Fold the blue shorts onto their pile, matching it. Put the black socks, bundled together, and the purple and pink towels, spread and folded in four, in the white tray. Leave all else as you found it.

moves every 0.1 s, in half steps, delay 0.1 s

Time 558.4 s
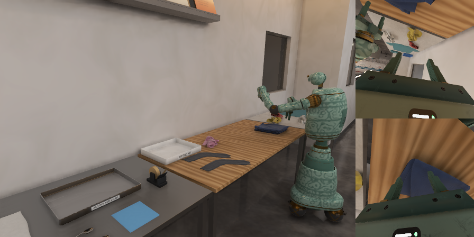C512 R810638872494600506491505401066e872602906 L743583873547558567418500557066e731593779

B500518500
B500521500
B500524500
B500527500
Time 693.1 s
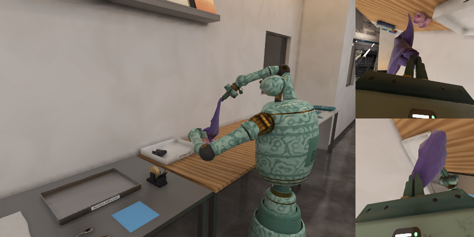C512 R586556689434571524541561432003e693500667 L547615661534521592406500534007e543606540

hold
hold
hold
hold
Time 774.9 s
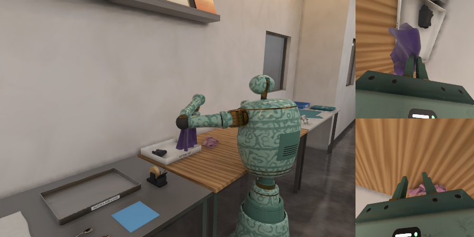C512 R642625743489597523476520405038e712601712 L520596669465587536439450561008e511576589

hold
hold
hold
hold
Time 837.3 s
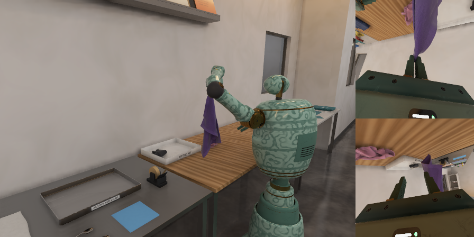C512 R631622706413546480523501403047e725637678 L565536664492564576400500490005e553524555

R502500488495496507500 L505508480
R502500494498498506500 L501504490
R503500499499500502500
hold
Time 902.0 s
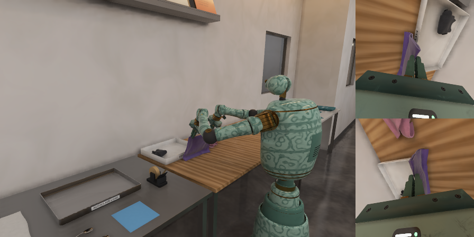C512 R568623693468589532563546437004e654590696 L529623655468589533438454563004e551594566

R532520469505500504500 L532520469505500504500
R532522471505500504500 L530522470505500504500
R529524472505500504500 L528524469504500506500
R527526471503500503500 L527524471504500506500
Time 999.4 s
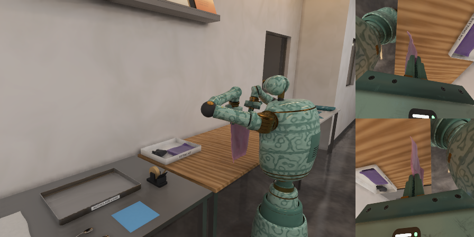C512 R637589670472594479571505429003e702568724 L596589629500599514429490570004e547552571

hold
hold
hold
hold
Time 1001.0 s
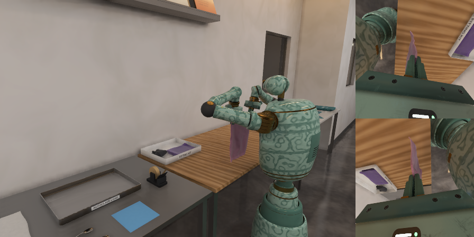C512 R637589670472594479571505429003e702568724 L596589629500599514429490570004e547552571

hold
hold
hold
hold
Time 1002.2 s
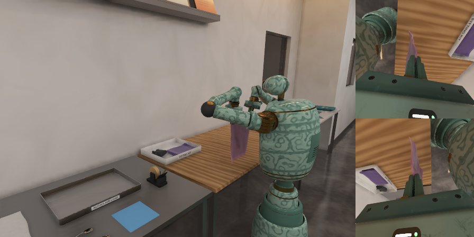C512 R637589670472594479571505429003e702568724 L596589629500599514429490570004e547552571

hold
hold
hold
hold
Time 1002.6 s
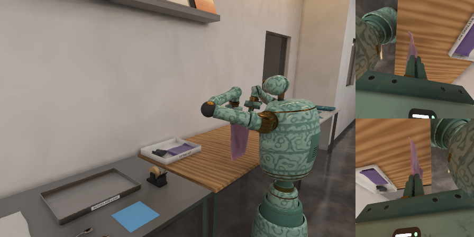C512 R637589670472594479571505429003e702568724 L596589629500599514429490570004e547552571

hold
hold
hold
hold
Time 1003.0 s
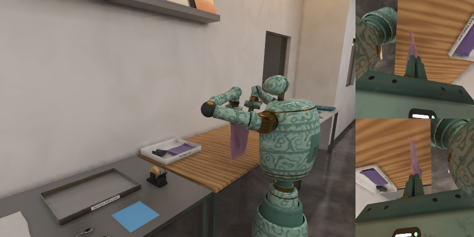C512 R637589670472594479571505429003e702568724 L596589629500599514429490570004e547552571

hold
hold
hold
hold
hold
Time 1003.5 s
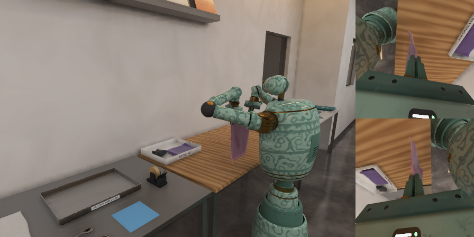C512 R637589670472594479571505429003e702568724 L596589629500599514429490570004e547552571

hold
hold
hold
hold
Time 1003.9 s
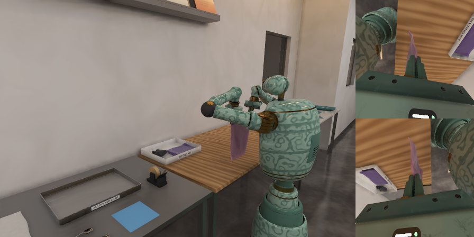C512 R637589670472594479571505429003e702568724 L596589629500599514429490570004e547552571

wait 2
R500512500 L501514498e499514504
R500528500498500499500 L500530500496500501500e495526509
R499542502497500497500 L497548503494498500500
R496550505497498497500 L495558507494498500500
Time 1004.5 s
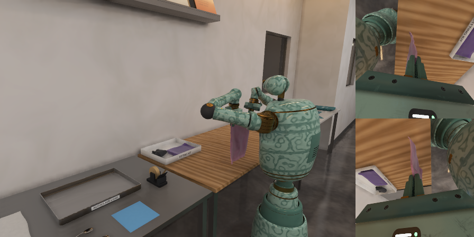C512 R636594670473594478570504429003e702572724 L596596629500599511428492569004e547557573

R493552508499498497500 L494558506494500500500
R490550511499500497500 L490554509494500500500
R483546517 L484550516496500501500
R476546526e493542491 L477548522
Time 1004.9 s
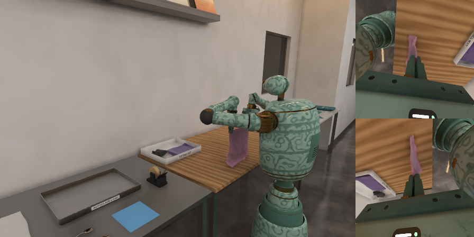C512 R634606673475594477571501429003e703581723 L593608632500600507428496570004e546566575

R468546531503498499500 L471546528
R465542534 L466542530500500500500e502548505
R462542535 L465542532
R464542536 L468540531499500502500
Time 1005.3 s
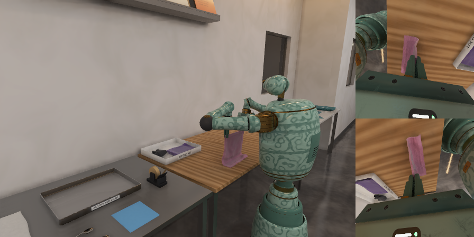C512 R626616681476594477571501430003e701589721 L586618639501600506428496570004e547576576

R465542534503500499500 L470540530
R467542533 L470540530500500500500
R468544531 L470540530
R468544531 L471538528500500500500
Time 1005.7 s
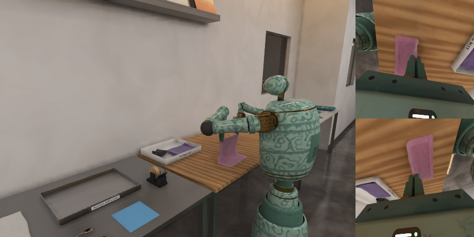C512 R618626688477595478572501430003e697596719 L579628645500600505428497570004e548584578

R468542531 L473538529
R468542531503502499500 L471538528499500502500
R468542531 L470538530
R467542533e476528483 L470538530500500500500e516534516
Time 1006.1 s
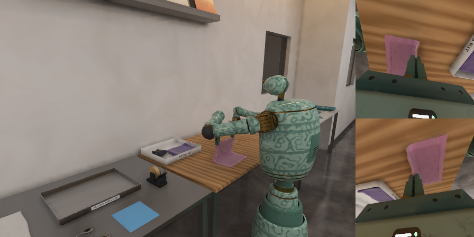C512 R611637695478595478571501430003e693601716 L573637652500600504428497570004e551590582

R467542533502500501500 L470538530
R468542531 L470540532
R466542530 L468542531499500502500
R466542530502500501500 L467542533
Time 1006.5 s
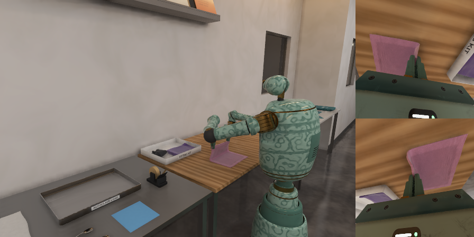C512 R604647703478595479571501430003e687606712 L566647659500600503428498570004e555597586

R468542531503500499500 L469544534500500500500
R467542533 L467542533
R465540532 L467542533
R465540532 L467540533499500502500
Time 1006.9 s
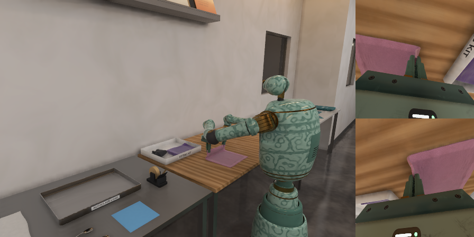C512 R597657710479596479571500430003e679609708 L558657666501600502428499570004e560602592

R465540534504500499500 L467540535
R465536532 L467538535
R472528526 L474530527500500500500
R481516519502500501500 L483518519
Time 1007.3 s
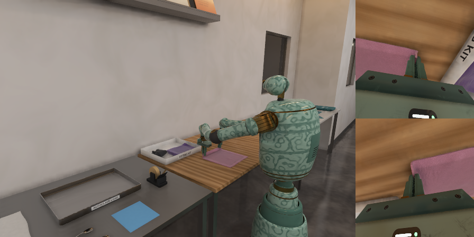C512 R590666716480596480571501430003e669608703 L552666672501600500429501570004e566603602

R490506509 L492508510
hold
hold
hold
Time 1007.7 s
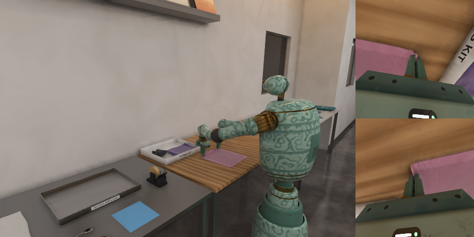C512 R589667717479596481571501430003e667608702 L551667674501600500429500570004e568602604

R503486499504500501500 L501486498501500503500
R506470496506500502500 L503472497504500506500
R510458491508500503500 L507458492506500508500
R514452486509498505500 L513452488507500509500
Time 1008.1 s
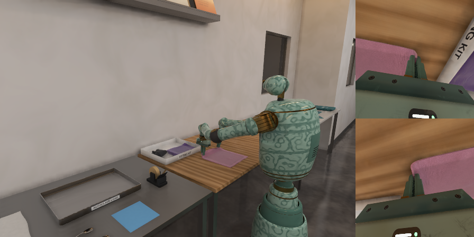C512 R590661717478596485571505430003e671608705 L551661673497600503429495570004e564602600

R517452483509498505500 L515452486509500510500
R521456482511500506500 L519456483509500510500
R525460477510500508500 L523460476507500509500
R532462471510500508500 L528464474507500509500
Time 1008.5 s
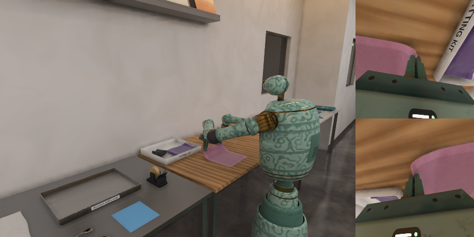C512 R594652712473596493570515431003e680608709 L555652669489599510429485569004e558600591

R535466468510500508500 L532466471509500510500
R536470464510500508500 L533470467509500510500
R536478464511500506500 L535478466508500507500
R538486465513500507500 L535486466508500507500
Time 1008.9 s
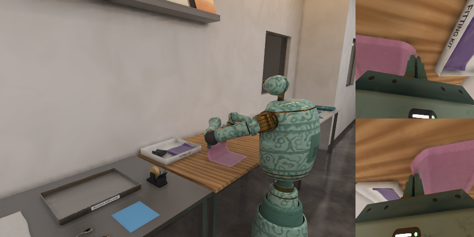C512 R602645705467595501569525432003e690608712 L563645662482597517431475568004e554599583

R538496465512500508500 L535496466509500510500
R538502465510500508500 L535502468509500510500
R538508465512500508500 L535508468509500510500
R536510464512502508500 L535512468509500510500
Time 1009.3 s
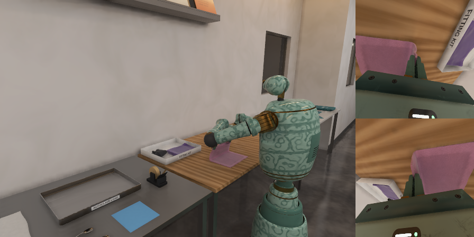C512 R610645697461592510567535435003e699610712 L570645655474593525433464565004e553601577

R538514465512502508500 L533516465509500510500
R538516465512500508500 L533516465509500510500
R536518464513500507500 L533516467509500510500
R535518466511502506500 L533518471507500509500
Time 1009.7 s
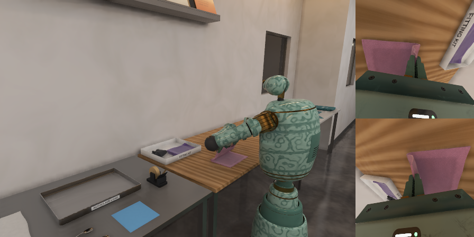C512 R618649689456588518564545438003e706614710 L578649648468589532436455562004e554606571

R535522468508502507500e531528479 L532522471507500509500
R534526470510502508500 L532526471508500507500
R533528467511502506500 L530528470506500506500
R532528469509502505500 L530528470506500508500
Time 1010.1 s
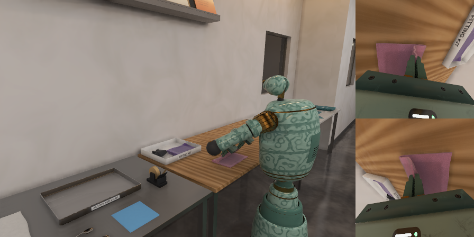C512 R626655682452584525561553440003e713621705 L585655641462585537439447560004e557612568

R532530469509500505500 L530530470507500509500
R532532469508500507500 L532532471508500507500
R532532469508502507500 L532532471506500506500
R532530471507502505500 L529530472504500506500
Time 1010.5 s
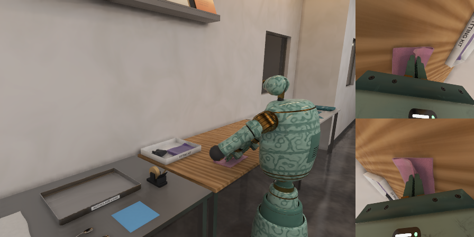C512 R633662675448580531557559443003e720625700 L591662635458581541443441557004e562619563

R523522476505500504500 L523524476505500504500
R516516484503500503500 L517518483
R509508493 L507510492
L503502499
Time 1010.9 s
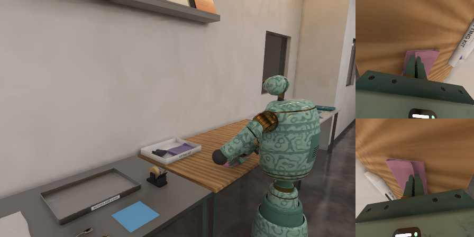C512 R637665671447578533556562445003e723627697 L595666631456579543444438555004e564622561

hold
hold
R500500500502500501510 L501500498499500502504
R500500500502500501505
R501498498500500500506 L500498500500500500513
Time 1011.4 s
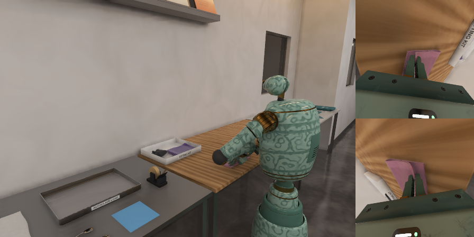C512 R637666671447578533556562445013e723627697 L595666631456579543444438555005e564622561

R503496499 L500496500
R503496499500500500505 L501496498502498501506
hold
R501498498 L503498499500500500500
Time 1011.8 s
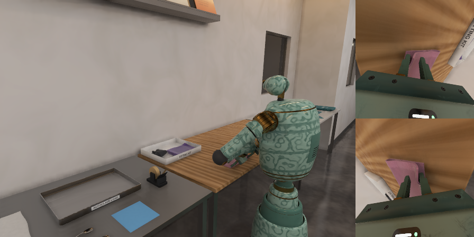C512 R637665671447578533556562445024e723627697 L595665631455578543444438555024e565623561

hold
hold
R503496497496500494500 L506494496496500494500
R506490494491500490503 L510490491491502490503
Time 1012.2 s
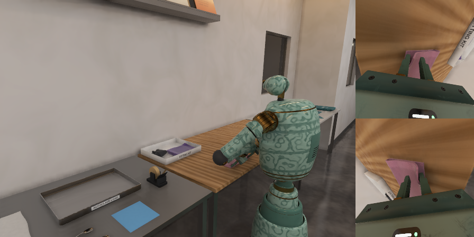C512 R637665671448579532557560444024e723627697 L596665631457580542443440556024e565623561

R507484492486500486500 L511486487486502486500
R510482491481500481503 L511480487481500481500
R509480493480500478500e473494512 L510476491480500478500
R506476494479502480503 L508476494479502480504
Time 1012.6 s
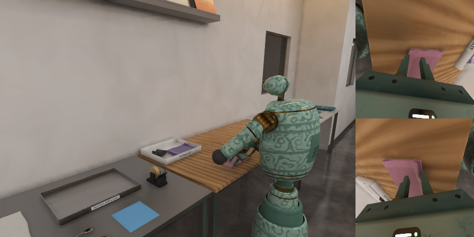C512 R639661669459589521564544437028e719626699 L598661628469590531436456563027e563621562

R501472496483504483500 L506472500485506482500
R499470497486506486500 L500470506491510482500
R496468501487510489500 L494470511491512482500
R492468504486510491505 L490468518491512482505
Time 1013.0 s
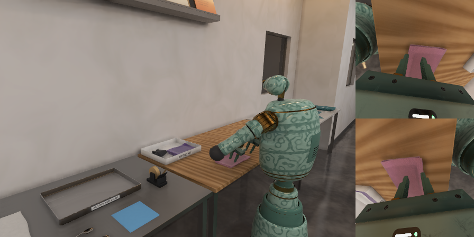C512 R639654668470595512564529429031e712624702 L598654629484596524435471571031e559615564

R487468506486510491500 L484466526493512483500
R484466509487510489500 L479464531493512483500
R480462510487510489500 L473462535493512483500
R478462509489508490503 L470462538495512483503
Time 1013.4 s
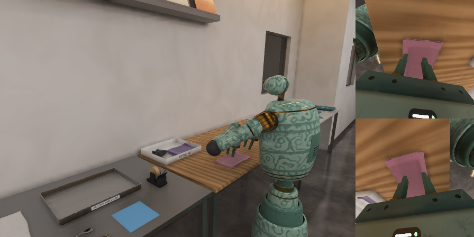C512 R635646670477597504560517422036e703618708 L594646636499598520439484578036e555608567

R482470509490506492500 L476470532496508486500
R487478506493506495500 L483478524497506490500
R495488502 L492488512
hold
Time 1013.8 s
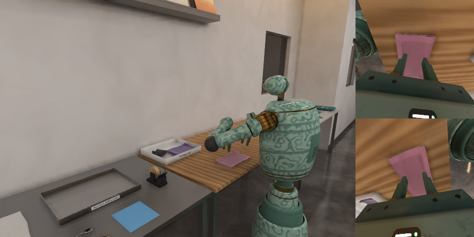C512 R632641672481598500557511419039e698612711 L590641641507598517442490581039e553604570

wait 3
L500500500
hold
hold
R502500494498506499500 L499502508498506499500
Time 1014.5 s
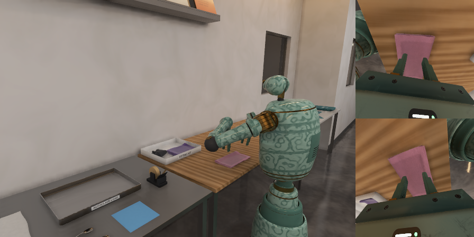C512 R632641672481598500558511419039e698612711 L590641641507598517442490581039e553604569

R502502488497514497503 L497502516498514499503
R502504482497522497500 L495504526496522501500
R502504477497528497500e482500498 L495506532496528501500
R500504477494530498500 L494506534496530501500
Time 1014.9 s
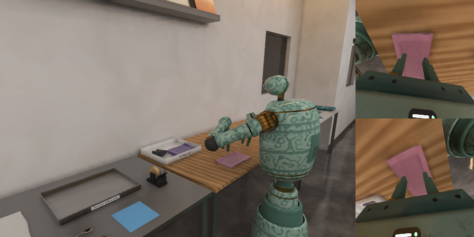C512 R633642669483599500547508412042e695612711 L589642646509599514453492588042e555605575

R499506478494530498500 L498506531494530498500
R497508480495530496500 L502506530494530498500
R493508478495530496503 L503506529496530501503
R490508480496530499500 L505508527497532501500
